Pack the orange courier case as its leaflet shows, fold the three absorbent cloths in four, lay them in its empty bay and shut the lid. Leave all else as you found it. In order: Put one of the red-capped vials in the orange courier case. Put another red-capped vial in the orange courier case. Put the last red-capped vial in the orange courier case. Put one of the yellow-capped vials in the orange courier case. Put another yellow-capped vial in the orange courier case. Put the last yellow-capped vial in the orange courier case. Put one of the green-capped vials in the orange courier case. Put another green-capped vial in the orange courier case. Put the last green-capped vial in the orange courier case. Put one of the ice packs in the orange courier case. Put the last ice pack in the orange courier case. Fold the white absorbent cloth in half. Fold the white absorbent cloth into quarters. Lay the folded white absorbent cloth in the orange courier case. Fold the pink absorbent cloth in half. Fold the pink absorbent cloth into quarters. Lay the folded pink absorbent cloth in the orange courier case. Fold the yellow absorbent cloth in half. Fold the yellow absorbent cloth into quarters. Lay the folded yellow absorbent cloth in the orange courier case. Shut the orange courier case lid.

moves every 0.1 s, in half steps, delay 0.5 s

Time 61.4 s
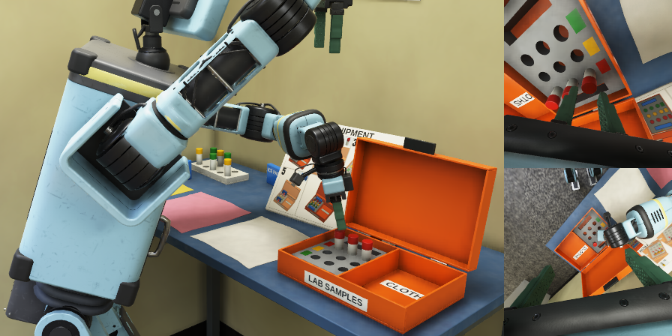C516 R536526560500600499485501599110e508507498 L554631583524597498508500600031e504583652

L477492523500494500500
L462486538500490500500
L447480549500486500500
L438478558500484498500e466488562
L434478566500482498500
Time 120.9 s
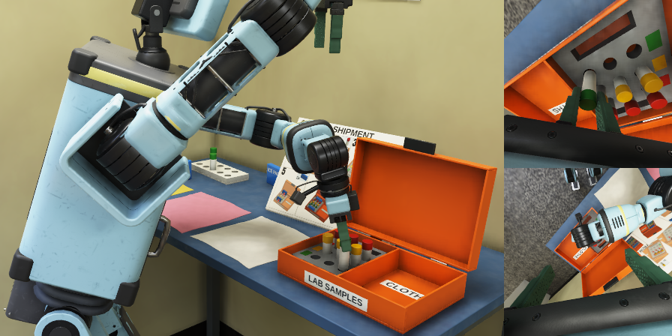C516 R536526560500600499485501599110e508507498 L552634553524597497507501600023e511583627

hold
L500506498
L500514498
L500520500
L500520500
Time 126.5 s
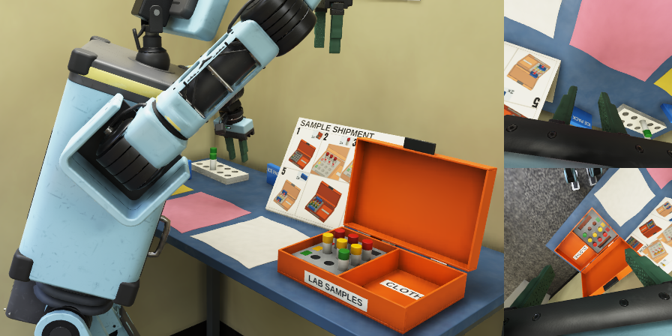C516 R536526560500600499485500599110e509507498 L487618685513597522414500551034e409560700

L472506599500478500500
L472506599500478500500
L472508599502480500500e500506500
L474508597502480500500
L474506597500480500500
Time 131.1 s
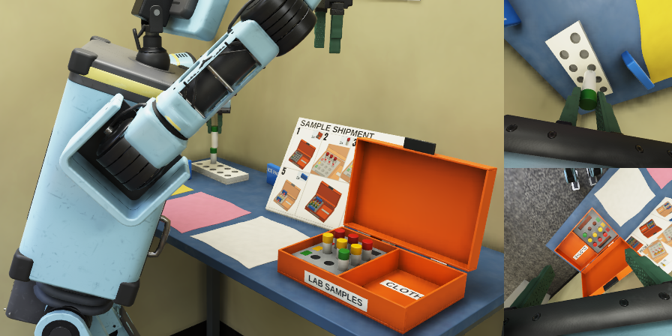C516 R536526560500600499485501599110e508507498 L469613746502596527400500508023e399556696

L524498401498520500500e500504500
L526498401500520500500e508508504
L528500403500520500500e519508509
L530500404498520500500e527510514
L534498406498522500500
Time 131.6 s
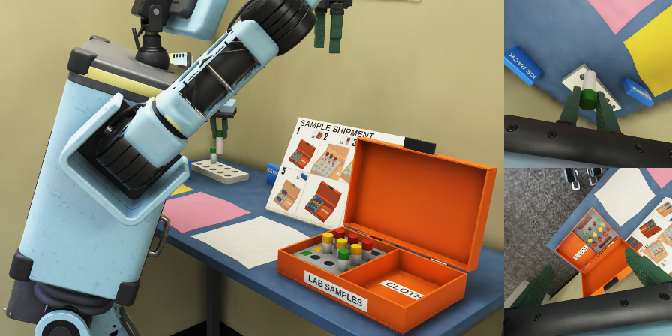C516 R536526560500600499485501599110e508507498 L475613719507596525404500527023e395555694

L538498406500522500500
L540500406500524500500
L542502406498528500500
L543502408498530500500
L545500411500530500500
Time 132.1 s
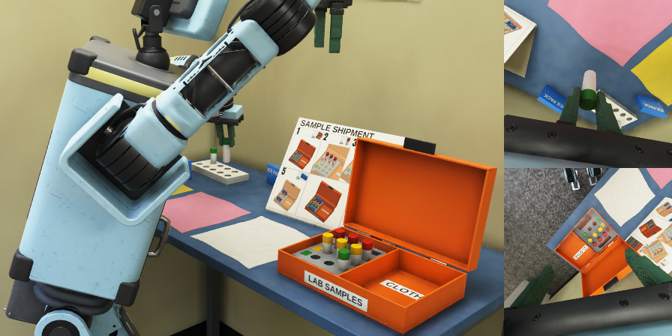C516 R536525560500600499485501599110e508507498 L483612692512596524411500545023e401557697

L547500411500530500500
L551502411500530500500
L551502411500530500500
L551502411500530500500e615522481
L551500411500530500500
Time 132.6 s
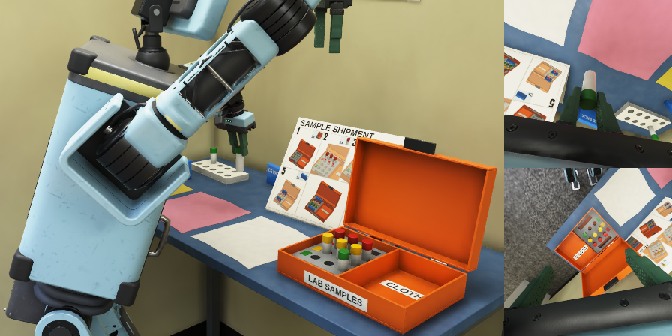C516 R536526560500600499485501599110e508507498 L494612666518596519426500567023e424563702

L551500413500530500500
L549502413500530500500
L549502411500530500500
L549502411498530500500e589508445
L547502411498530500500e582504443
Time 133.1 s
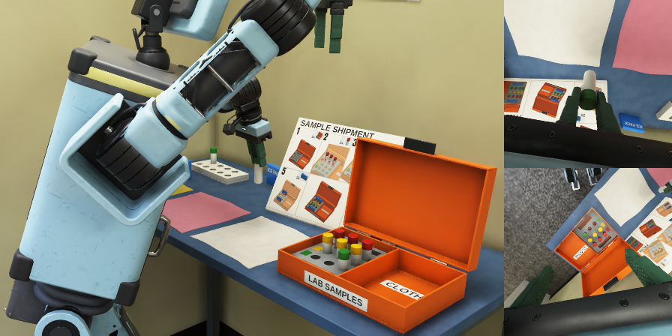C516 R536526560500600499485501599110e508507498 L508612641522597514448500586023e456571698

L545500411500526498500e578504436
L545500409500520498500e572504430
L543500408500518500500e566502426
L541502408498516500500e561502423
L541502408498514500500e555502423
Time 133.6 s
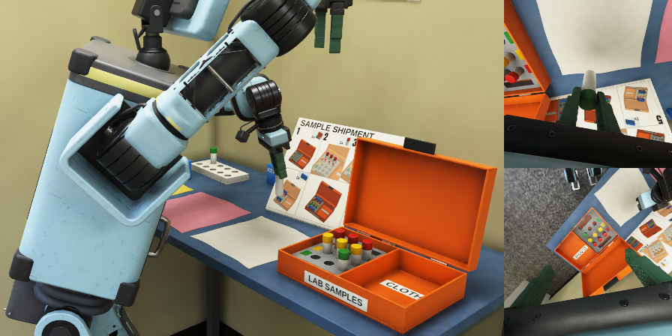C516 R536526560500600499485501599110e509507498 L521613616525597507475500597023e482575683

L541500408500514500500e551498421
L539500408500514500500e545496418
L539502408498514500500e537496418
L537504414498514500500
L532514426498514500500
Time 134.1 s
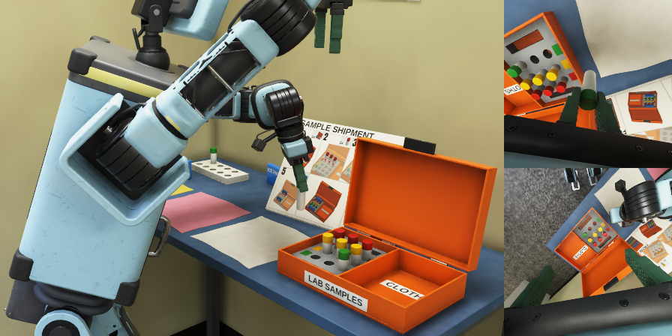C516 R536526560500600499485501599110e509507498 L533613590525597502491500600023e500575662

L525530443498510500500
L516540465500504498500
L507548482500502498500
L502552494
L502550500
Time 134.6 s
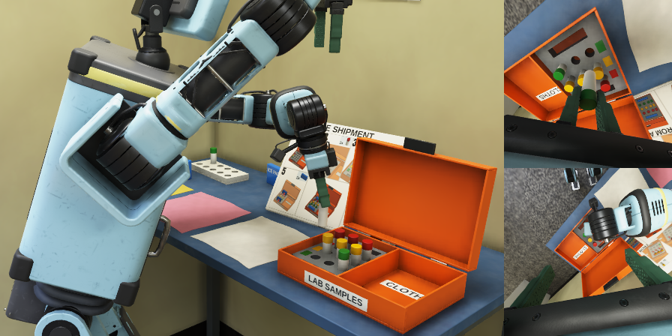C516 R536526560500600499485501599110e508507498 L544616564525597498506500600023e510575640

L502540502
L500526502
hold
L500502500
hold
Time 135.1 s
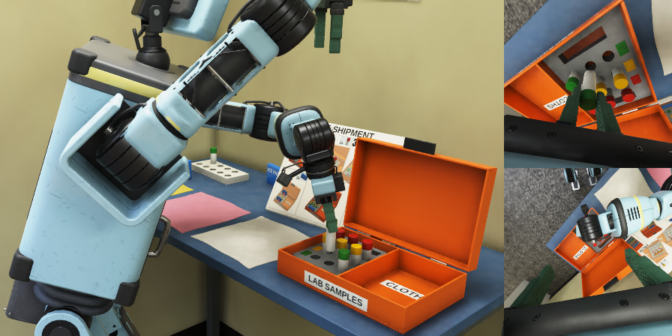C516 R536526560500600499485501599110e508507498 L545628561525597498507500600023e510581635

hold
L500502498
L498504498500500502500
L498506498
L500508500
L500508500
L500506500
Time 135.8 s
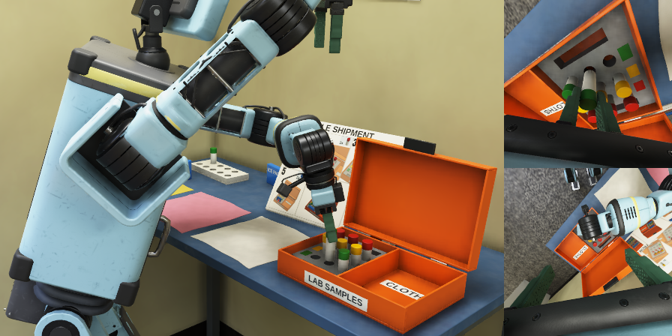C516 R536526560500600499485501599110e508507498 L546631561525597498507500600023e509583636

L500506500
L500506500
L500508500e502496502
L500508500
hold
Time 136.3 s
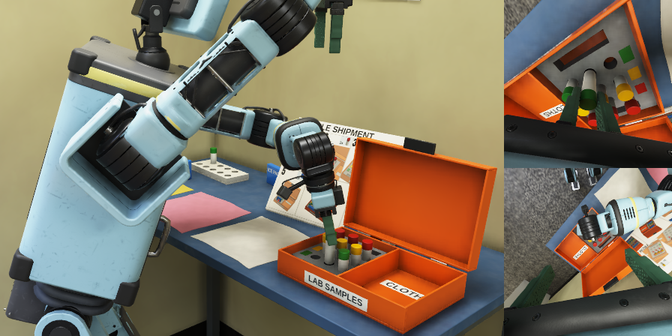C516 R536526560500600499485501599110e508507498 L545633560524597498507500600023e509585635

L500500500
hold
hold
L500508500
L500516500
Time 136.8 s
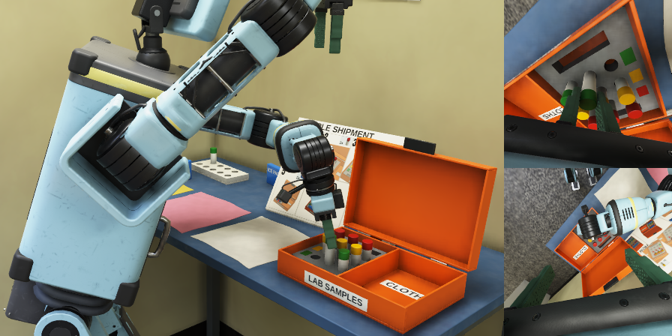C516 R536526560500600499485501599110e508507498 L545635560524597498507500600023e509584635

L500520500
L500518500
L500518500
L500514500
hold
L500502500
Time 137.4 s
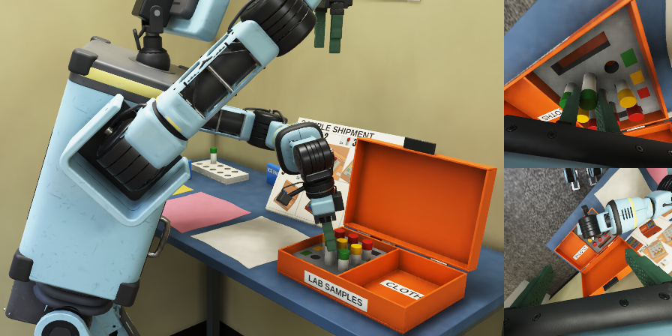C516 R536526560500600499485501599110e509507498 L545638560525597498507500600023e509586635

hold
hold
L500502500500500500510
L500502500500500500508
hold
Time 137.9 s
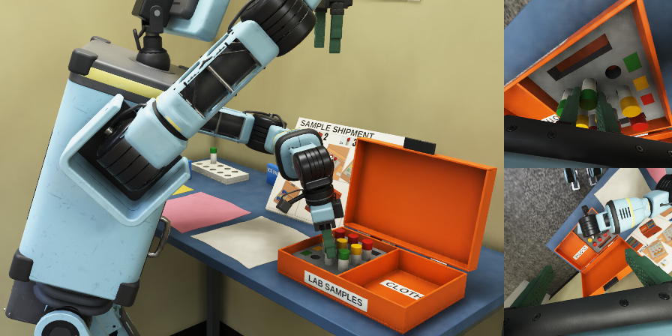C516 R536526560500600499485501599110e508507498 L545641560525597498507500600023e509587635

hold
L500492500
L500480500
L502468500
L500460502
L498460500
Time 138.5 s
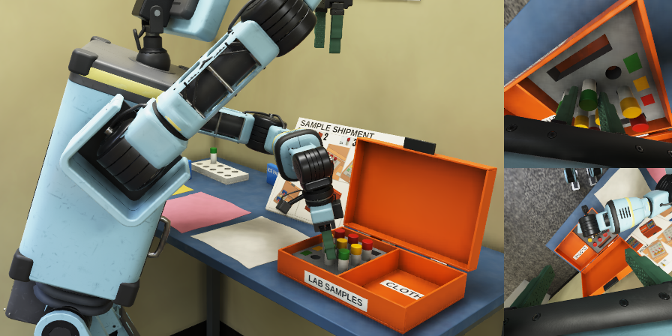C516 R536526560500600499485501599110e509507498 L545641560525597498507500600031e508588635

L500466500
L500478500
hold
L500500500
hold
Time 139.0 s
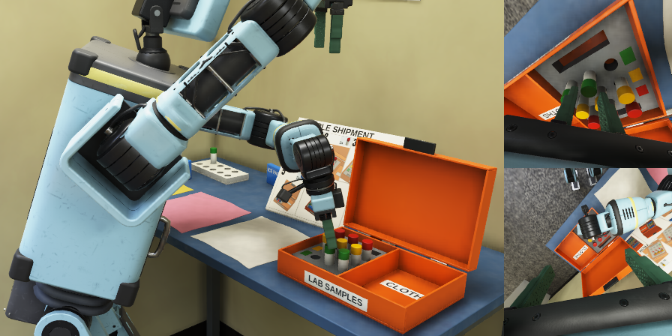C516 R536526560500600499485501599110e508507498 L545632561525597498507500600031e509584636

hold
L495496514500498500500
L486492531500496500500
L477488555500492500500e487492551
L470484572500488500500e480490567
L465480584500486500500e473490577
L461480590500486500500
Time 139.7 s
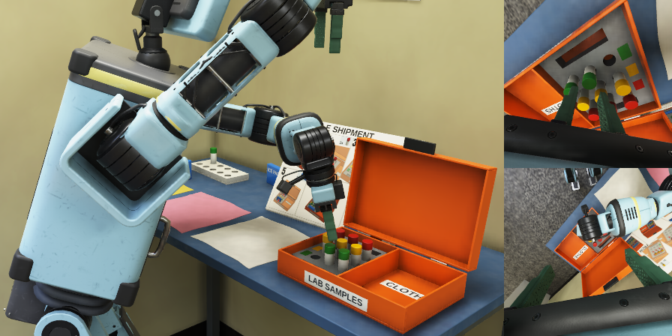C516 R536526560500600499485501599110e509507498 L545629561525597498507500600031e510582637

L461478592500486498500
L459480592502486500500
L457482592502486500500
L456484594500486500503e439486579
L456488594500482500500e433484576
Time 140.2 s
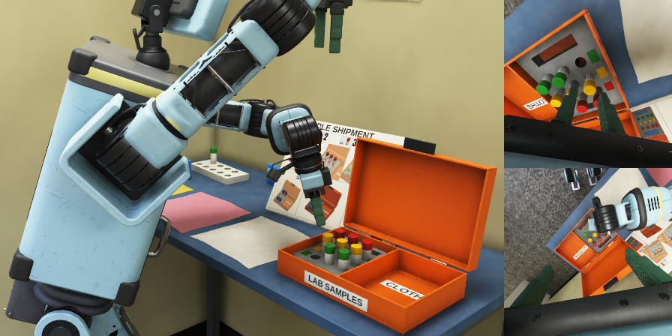C516 R536526560500600499485500599110e509507498 L538625579525597500497500600031e503581656

L456488594500478500500e428486570
L454490593500476502500e422488566
L455492591500472502500e418486561
L453496591502470500500e413486555
L452498593502470500500e405484550
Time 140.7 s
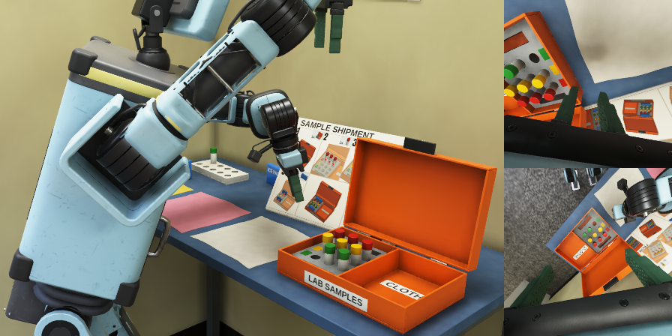C516 R536526560500600500485500599110e508507498 L526620605526596504483501599034e487578678

L452498593500470500500e397480544
L451500591500468502500e393478540
L451500591500468500500
L451500591500470500500
L451500591500470500500
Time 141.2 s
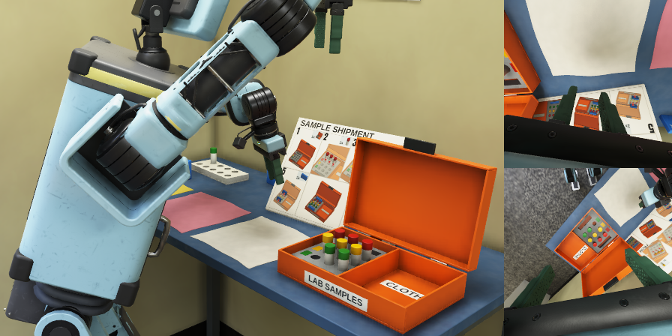C516 R536525560500600500485500599110e508507498 L514618631524596511459500591034e463574695

L451500591500470502500
L454500593500470502500
L456502596500470500500
L458502594500470500500
L460502594502470500500e429482484
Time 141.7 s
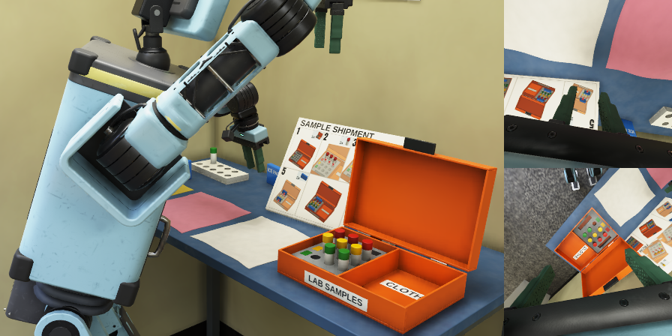C516 R536526560500600499485500599110e508507498 L500618657520597517434501575034e432567702

L462504596502476500500
L466504598500482500500
L468504598500484500500
L472504599500484500500
L474504597500484500500
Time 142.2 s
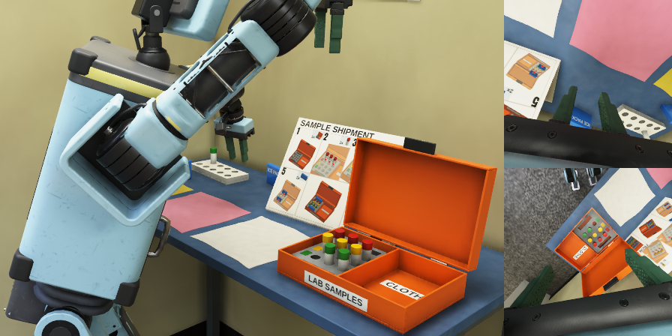C516 R536526560500600500485500599110e508507498 L487618686513597522414500550034e407559699

L478504599500482500500e492504498
L478506599500482500500e498508500
L478506599502484500500e510508505
L478506599502484500500
L480504599500484500500
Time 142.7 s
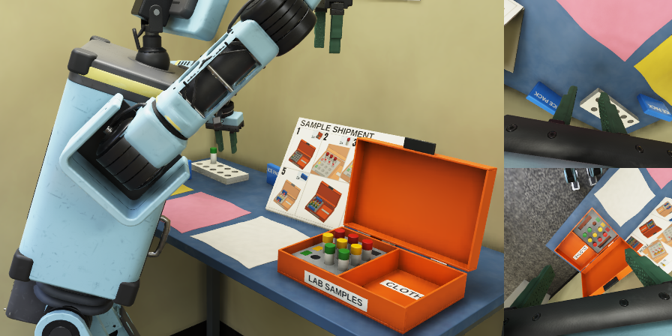C516 R536526560500600499485500599110e508507498 L480619711510597523407500537034e398555696

L480506599500484500500
L480506599502484500500
L480506599502484500500
L480506597500484500500
L480508595500484500500
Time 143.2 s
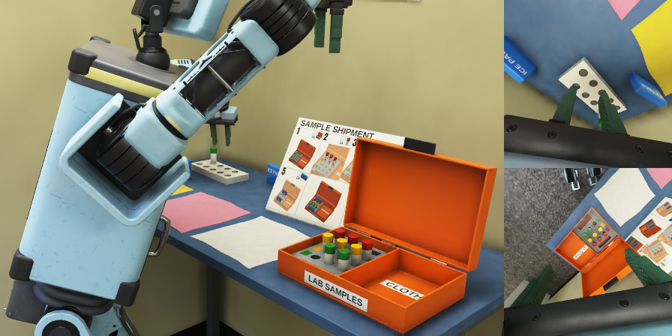C516 R536525560500600500485500599110e508507498 L474621739506597525402500521034e400557697

L485512587502486500500
L490524566502490500500
L494536542502494500500
L497538522502496500500
L500532508
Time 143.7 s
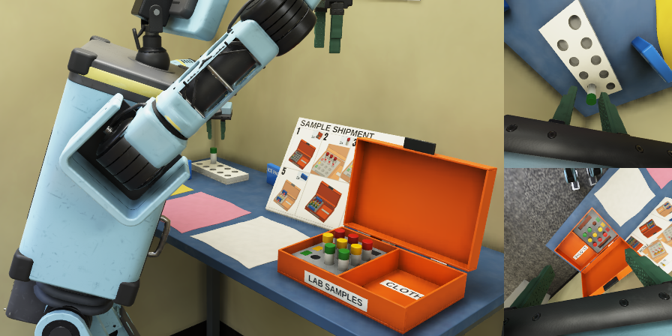C516 R536526560500600499485500599110e508507498 L467623769501597525400500504034e413561701

L502520500
L502506500
hold
hold
L500512500
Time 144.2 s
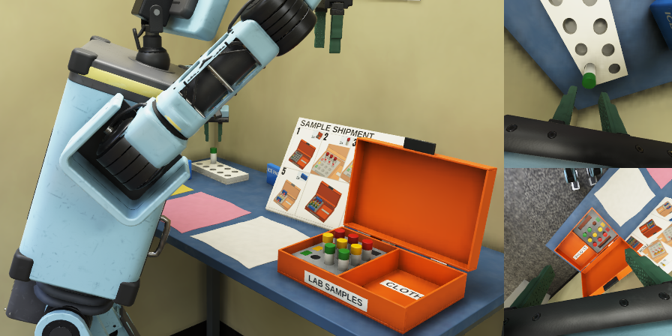C516 R536526560500600499485500599110e508507498 L465630780500597525400500498034e423565702

L500524500
L500530502
L500530502
L500528500
L500524500
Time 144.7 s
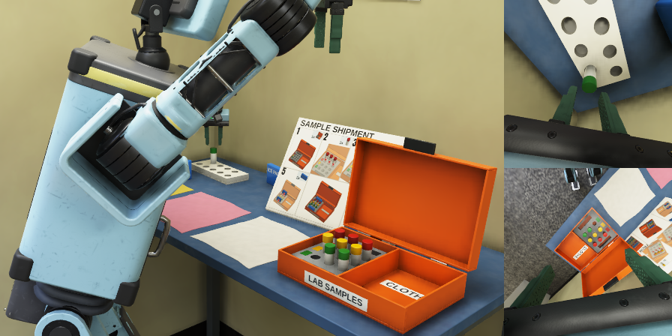C516 R536526560500600499485500599110e508507498 L465634780500597526400500498034e424566702

L500514500
L500504502
hold
hold
hold
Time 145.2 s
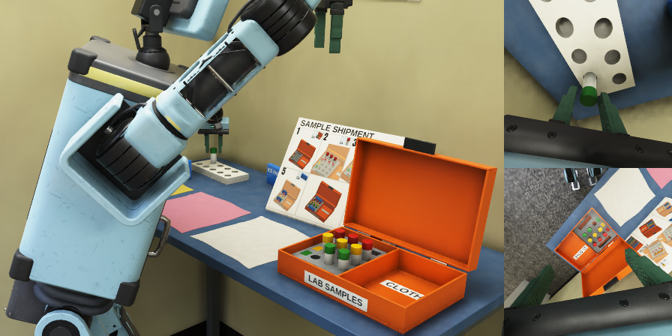C516 R536526560500600499485501599110e508507498 L465641780500597526400500498034e426568702

hold
L500500500500500500479
hold
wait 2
L500492500
L500478498
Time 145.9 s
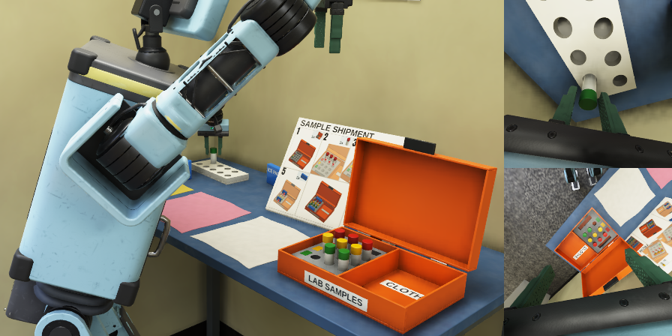C516 R536526560500600499485501599110e508507498 L465641780500597526400500498024e427568702

L500464500
L498454500
L500448500
L500444500
L500436492
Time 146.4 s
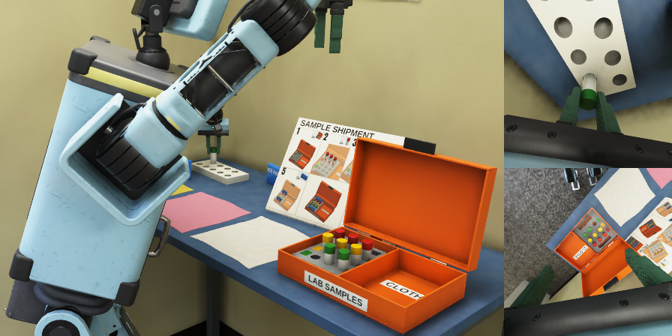C516 R536526560500600499485501599110e508507498 L465638780500597526400500498023e426568702

L503424480500502500500
L508432458500506500500
L512458431500512500500e440484490
L517480411500516500500e435490486
L518494403498516500500
